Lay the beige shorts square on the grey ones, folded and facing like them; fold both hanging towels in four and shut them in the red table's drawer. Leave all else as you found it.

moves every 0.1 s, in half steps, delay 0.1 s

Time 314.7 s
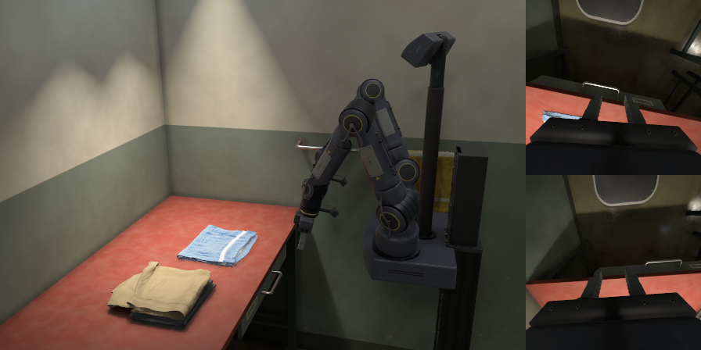C519 R550704731487599503473500404041e603585751 L530710666480597514486511402040e569585632

L492532514522476510500
L492532514522476510500
L492532514522478510500
L492532514522478510500
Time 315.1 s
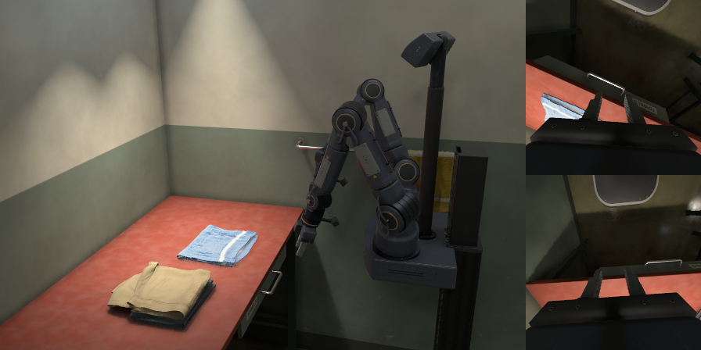C519 R550704731487599504473500404041e603585751 L528717670470592525501526404040e564589644

L492530514522478510500
L492532514522476510500
L489530513522478510500
L491530512522478510500
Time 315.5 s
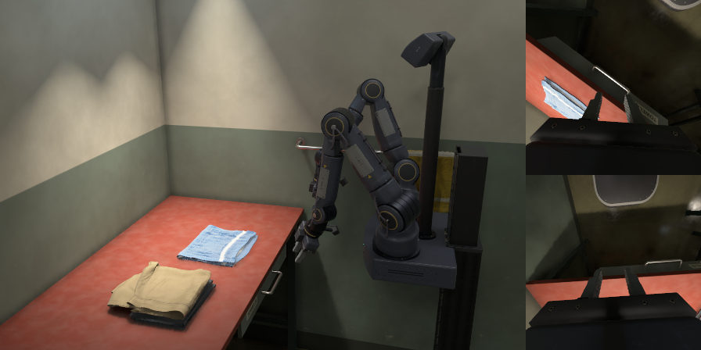C519 R550704731487599503473500404041e603585751 L526724673459585533515542410040e555598654

L491530512522478510500
L491530512522478510500e456566543
L491532512523476512500e455572541
L491532512523476512500e456574531
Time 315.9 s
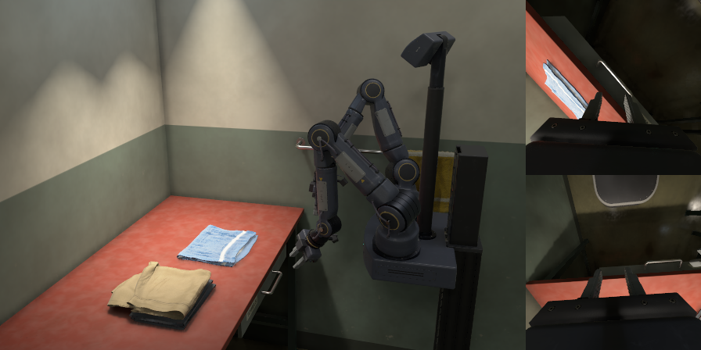C519 R550704731487599503473500404041e603585751 L524731676447576539525557422040e546611663

L490530511522478510500e459576522
L490528511522478510500
L490530511522478510500
L492532510522478510500
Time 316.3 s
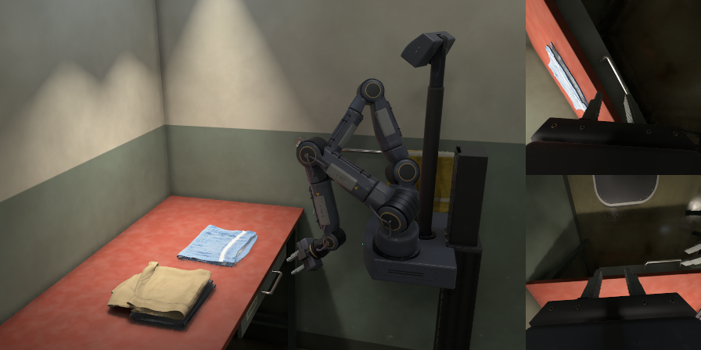C519 R550704731487599503473500404041e603585751 L521738678436565540532571437040e538627667

L492530510522478510500
L492528510522478510500
L492530510522476510500
L492532507522476510500
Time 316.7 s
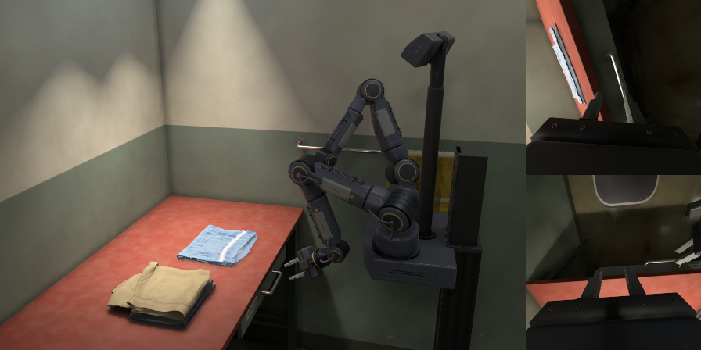C519 R550704731487599503473500404041e603585751 L519744680425554538536582455040e532644668

L492532507522478510500
L493528509521478511500e493568504
L493530509522478510500
L493530509521478508500
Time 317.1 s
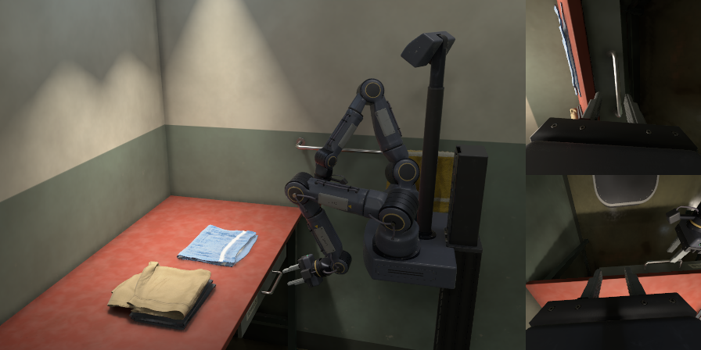C519 R550704731487599503473500404041e603585751 L517751682415542532535590476040e530660668

L494524506516482507500
L495516503513488506500
L498508501507494503500
L502502499503498501500
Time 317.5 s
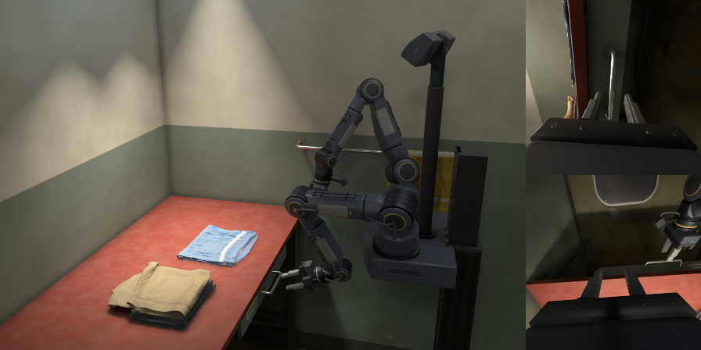C519 R550704731487599503473500404041e603585751 L516756683410534526533594490040e530668667

hold
hold
L494500501
L484502505500500500497
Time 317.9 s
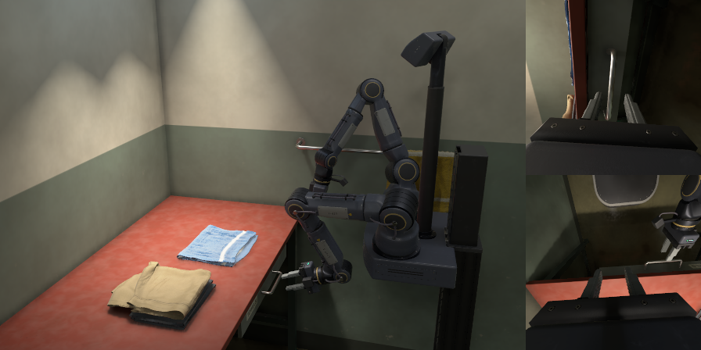C519 R550704731487599503473500404041e603585751 L516756684410534526533594491040e530668667

L474506506
L467508508
L464508510
L467508511
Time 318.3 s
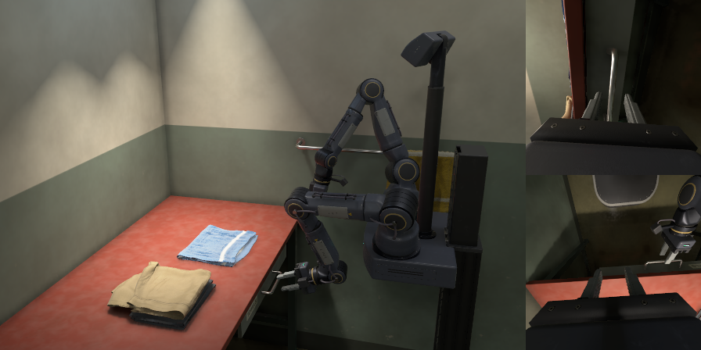C519 R550704731487599503473500404041e603585751 L510758685410534526533594491037e530667665

L472506507500500500497
L480504505
hold
L498500501
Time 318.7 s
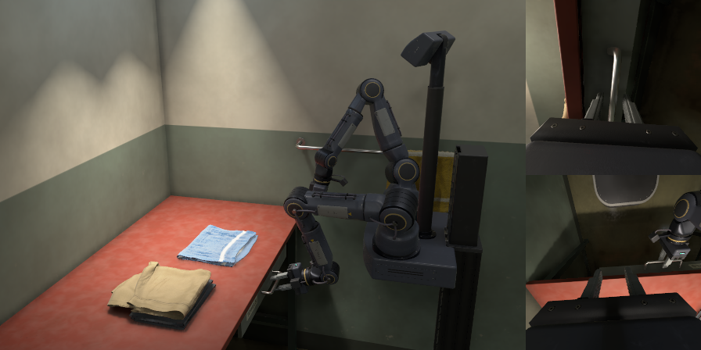C519 R550704731487599503473500404041e603585751 L504759687410534526533594491034e529666665

hold
hold
L502498499500500500488
hold
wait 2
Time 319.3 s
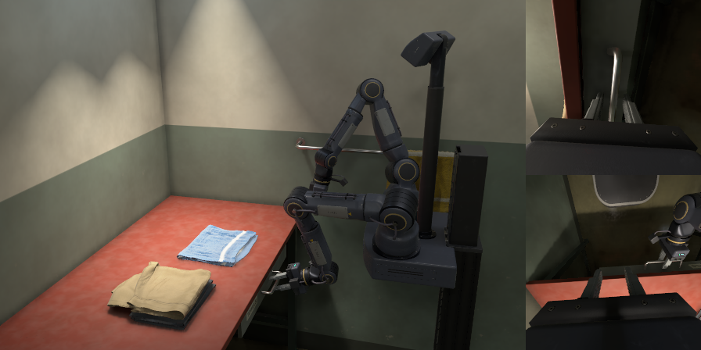C519 R550704731487599503473500404041e603585751 L504759687410534526533594491023e529666665

L502500499500500500489
hold
L502500499500500500488
hold
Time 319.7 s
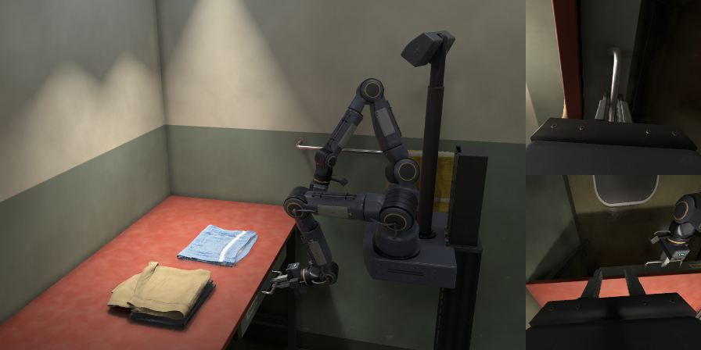C519 R550704731487599503473500404041e603585751 L504759687410534526533594491012e529666665

hold
hold
B497500500
B488500500
B474500500
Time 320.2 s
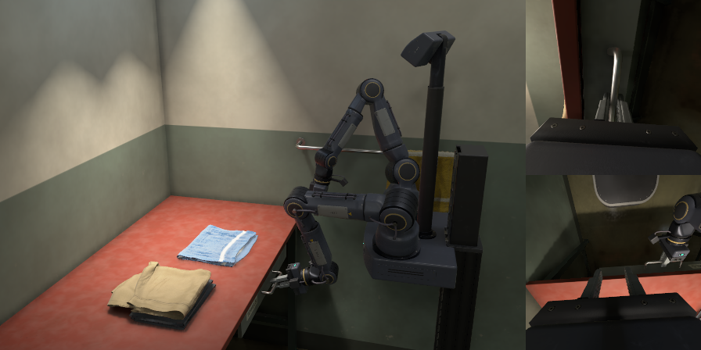C519 R552704731487599503473500404041e605585750 L504759687410534526533594491012e531666664

B461500500
B449501500
L526500494 B441501500
B436500500
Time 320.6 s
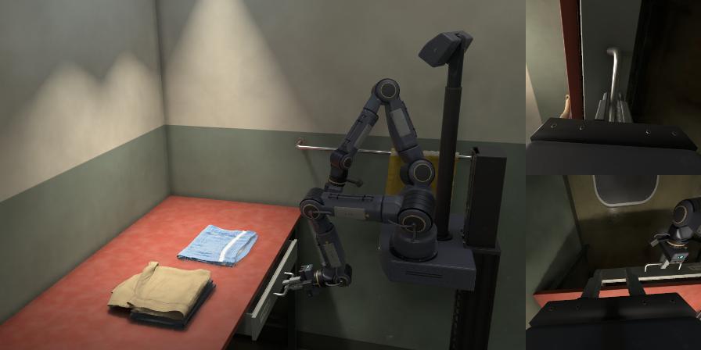C519 R571704725487599503473500404041e625585744 L522759682409533526532594491012e550666658

B437500500
B439500500
B445501500
B452501500
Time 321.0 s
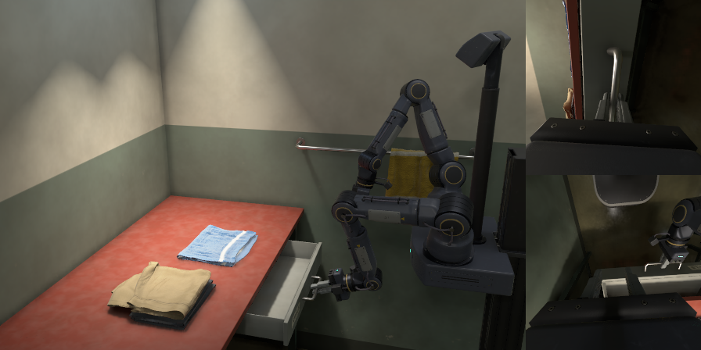C519 R596704718487599503473500404041e649585737 L547759674409533526532594491012e575666651

B464500500
B477500500
hold
hold
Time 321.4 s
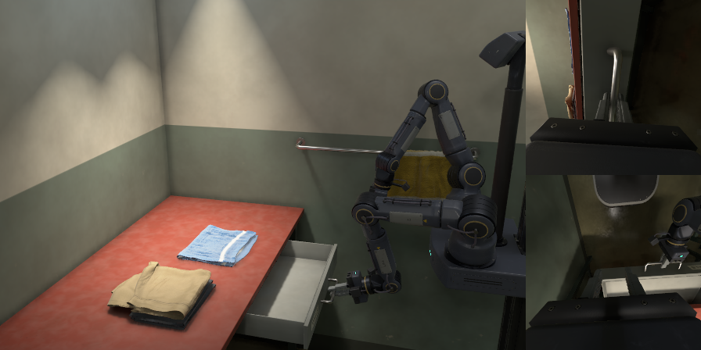C519 R607704715486599503473500404041e659585734 L558759671409533526532594491012e586666648

hold
hold
hold
hold
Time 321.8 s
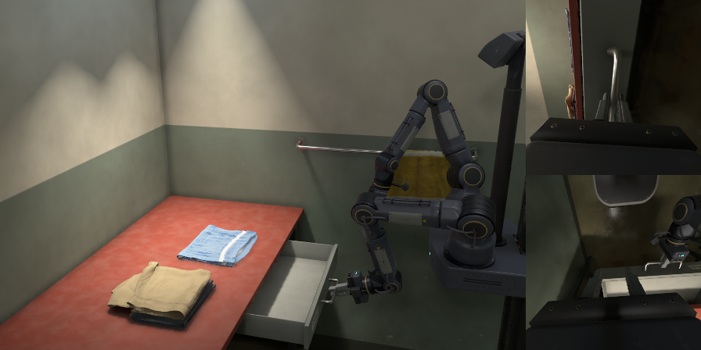C519 R606704715487599503473500404041e659585734 L558759671409534526532594491012e585666648

hold
L508498498500500500500
L516498495
L528498493
L541498487
L550498486
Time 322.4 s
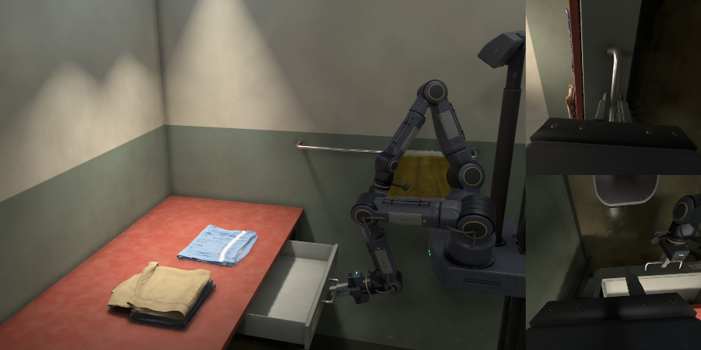C519 R606704715487599503473500404041e659585734 L560759670409533526532594491012e585667649

L550498486
L550498486
L552498485
L550498486
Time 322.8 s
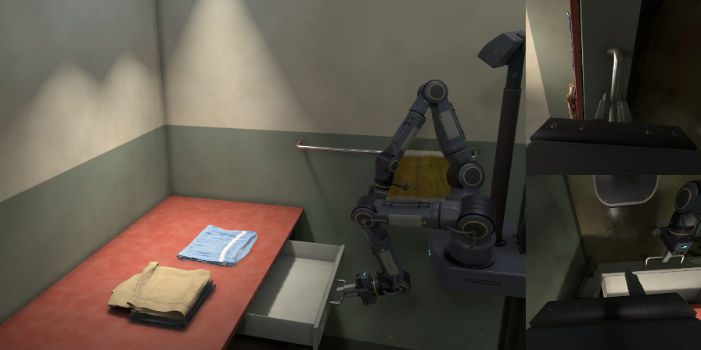C519 R606704715487599503473500404041e659585734 L567759668409533526532594491012e586670649

L550498486
L550498486
L550498486
L548498487
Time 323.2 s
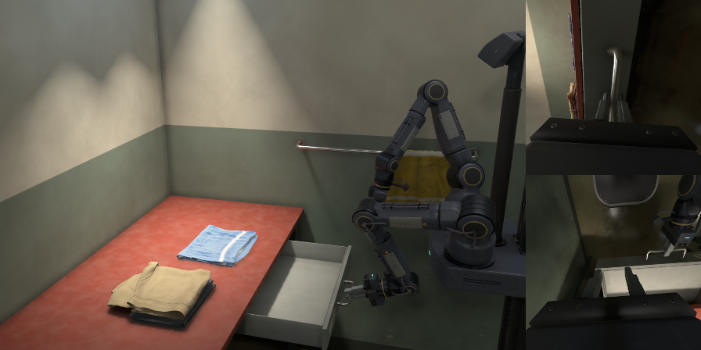C519 R606704715487599503473500404041e659585734 L574759666409533526532594491012e587673650

L548498487
L550498486e511522510
L550498486e512522512
L544498488
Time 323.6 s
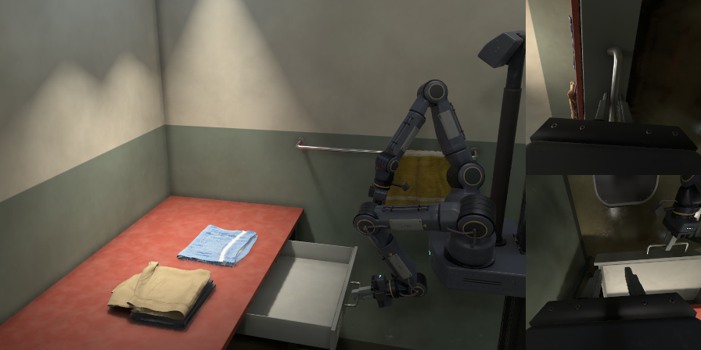C519 R606704715487599503473500404041e659585734 L580759665409533526531595491012e588677651

L536498490
hold
L522498494
hold
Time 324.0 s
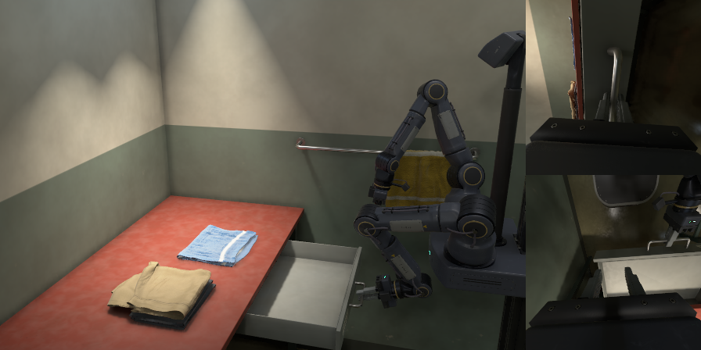C519 R606704715487599503473500404041e659585734 L583759664409533526531595491012e589678652

hold
L514498496499500498510
L511498498499500498512
L506498499
L503498501499500498524
L497500502
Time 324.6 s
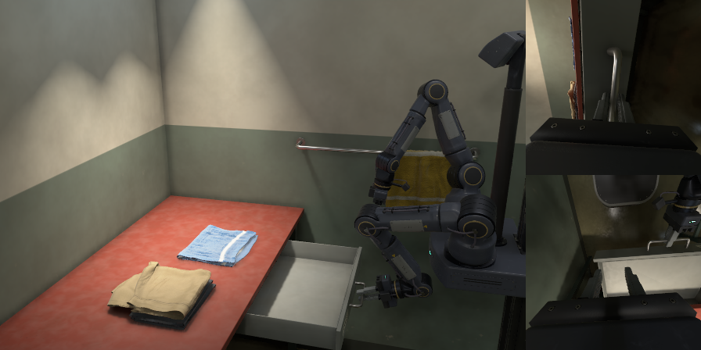C519 R607704715487599503473500404041e659585734 L584759664409533526532594491030e589678651

L492500502
hold
L497498499
hold
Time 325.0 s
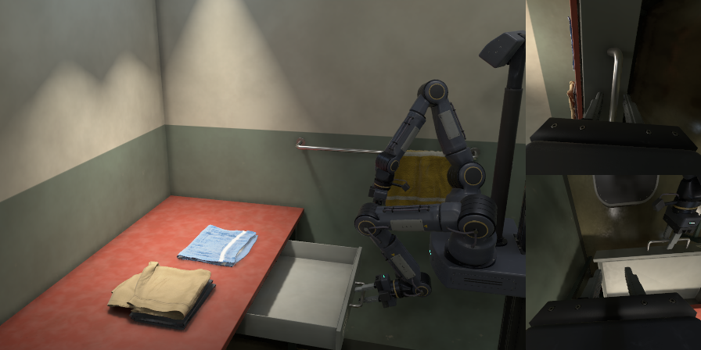C519 R607704715487599503473500404041e659585734 L582759664409534526532594491036e588677651

hold
hold
L498498501 B499500500
L494498501 B496500500
L489498502 B493500500
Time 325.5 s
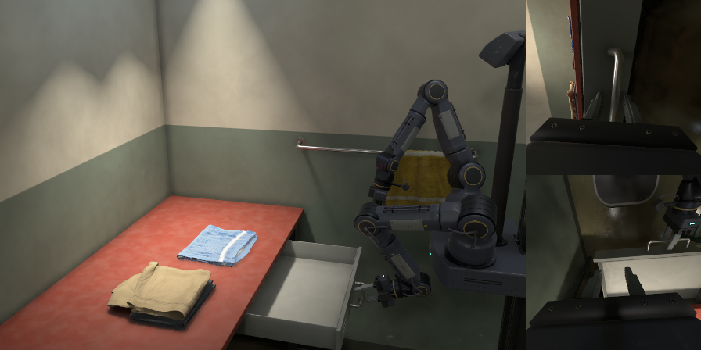C519 R607704715487599503473500404041e659585734 L582759664409534526532594491036e589677651

L486498504 B491500500
L480498505 B489500500
L476500507 B488500500
L474500506 B486500500
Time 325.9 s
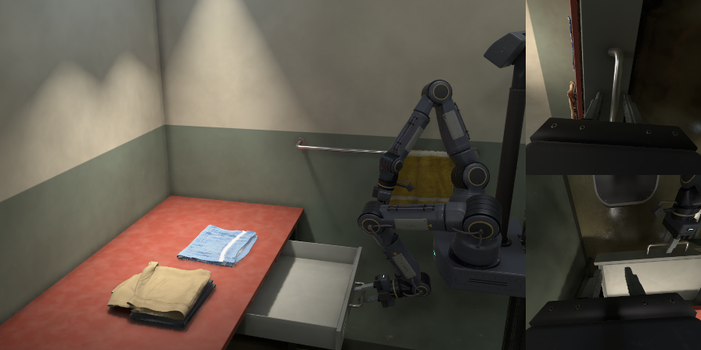C519 R611704714487599503473500404041e664585733 L582759664409534526532594491036e592674649

L472498507 B485500500
L474498506 B484500500
L474498506 B485500500
L472498507 B485500500
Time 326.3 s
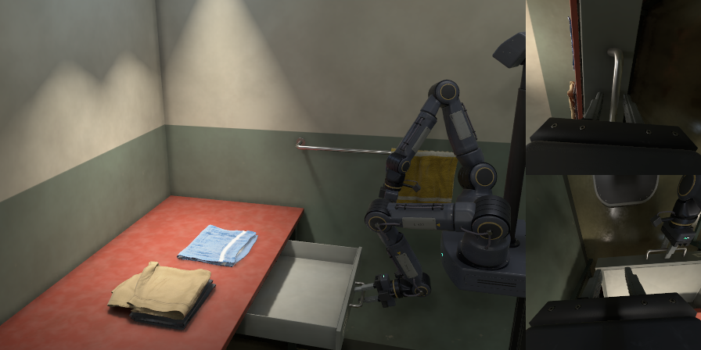C519 R618704712487599503473500404041e670585731 L582759664409534526532594491036e597671646

L474498506 B486500500
L478500506 B487500500
L481498504 B489500500
L484498505e501490506 B492500500
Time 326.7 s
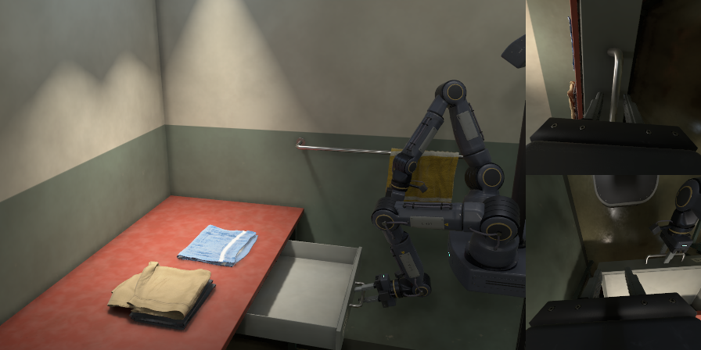C519 R623704711487599503473500404041e675585730 L582759664409534526532594491036e602669644

L489498502e501492506 B494500500
L494500501
hold
hold
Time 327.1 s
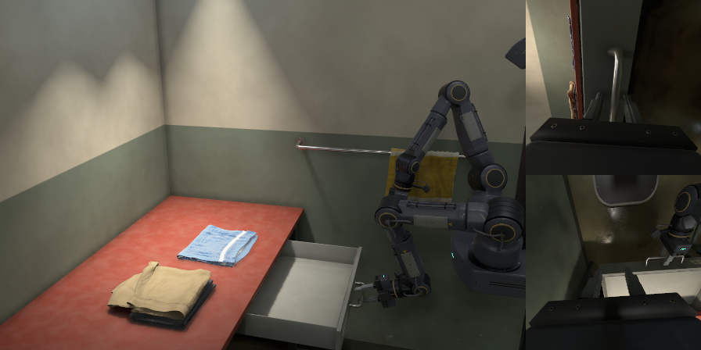C519 R624704710487599503473500404041e677585730 L582759664409534526532594491036e604668644

hold
hold
R492498502500500500503 L518494494499500494500
R478498506500500500509 L533488489495500484505
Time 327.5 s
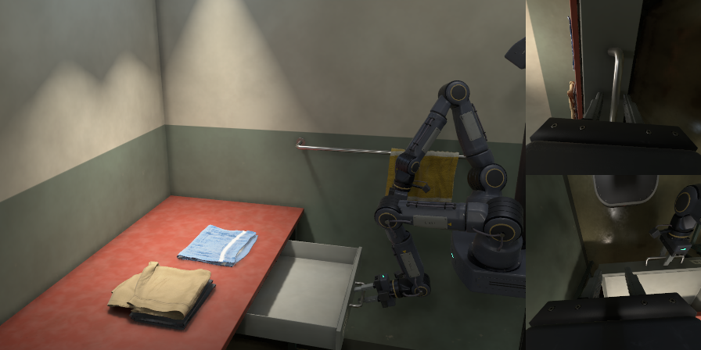C519 R624704710487599503473500404041e677585730 L583759664410535526534594490036e603667644

R464500510 L541480487493502476500
R456500512501502502500 L542476489488504472506
R452498513 L534470494481510476500
R449498516 L523466500476516479508
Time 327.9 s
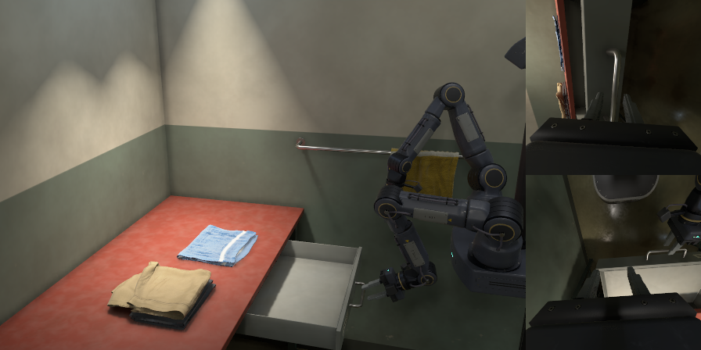C519 R615704713486599504472500404050e672588730 L591754662419553525549585481042e603654642

R450498518 L515464502475518482500
R450498518500500500500 L514466503474520483500
R450498518 L512464504474520483500
R450498518 L512460504474520483503
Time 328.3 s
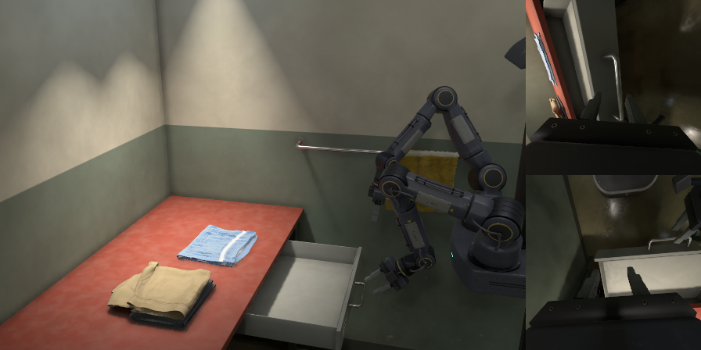C519 R603704717487599504472500404050e665592732 L594747663430567524555572458044e607634642

R452498517 L510462506475520482500
R453498514 L510462506475520482500
R453500512 L509464504475518485500
R454498509 L510466506475520485503
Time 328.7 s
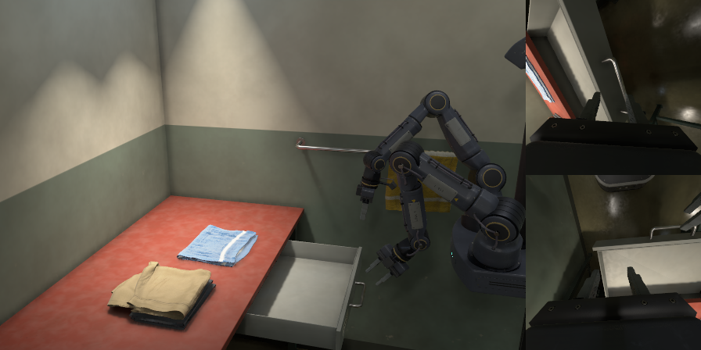C519 R593704721487599504472500404050e660596733 L596739664442579519555555438047e616616641

R455498503 L510468506476522484500
R458498500503500501500 L511468507479524485500
R459500497504500500500 L511468510485528486500
R461500493506500499500 L510470513490530487500
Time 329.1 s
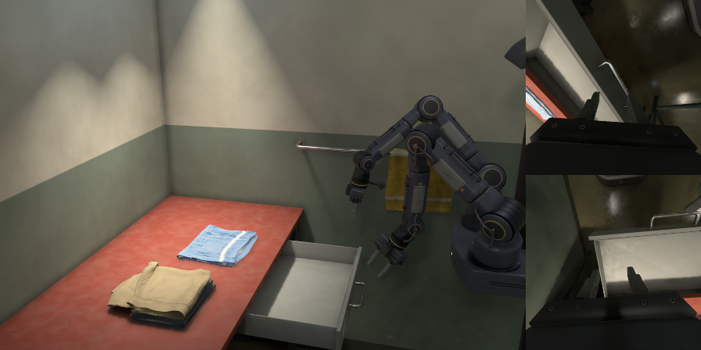C519 R583704721487599505472501404050e654600731 L598732666455588516547539421050e627604643

R462504488506500499500 L510472513492532486500
R462506483506500499500 L512472516492534486500
R464506479506502499500 L510472517493534488500
R465506477504502500500 L509472518495534487500
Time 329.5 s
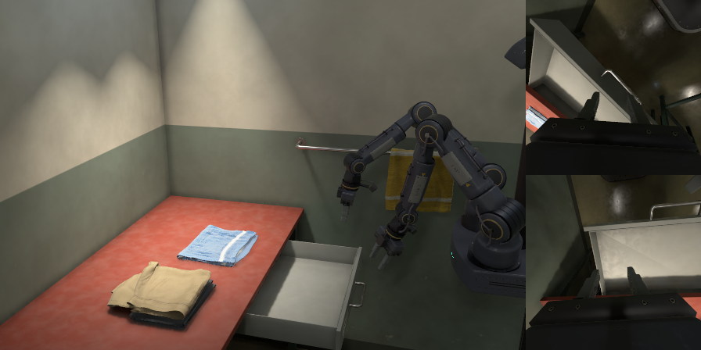C519 R575705718489599510472506404050e647605726 L599726669468592521530531410050e634597641

R466510474505500501500 L509474518495534487500
R466512471506500499500 L510474520493532488500
R468512466506500499500 L511476522493532488500
R469512463506502499500 L511476522493534488500
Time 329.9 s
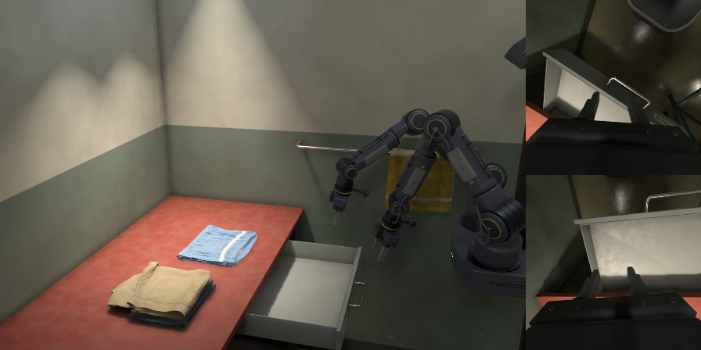C519 R567708712490599513472510405050e640611720 L601721674482596522509524403050e639594641

R471514459506502499500 L510476520493534488500
R471514455506500499500 L509476523493534488500
R471516452506500499500 L509478523493534488500
R474516453504500500500 L509482523493532488500
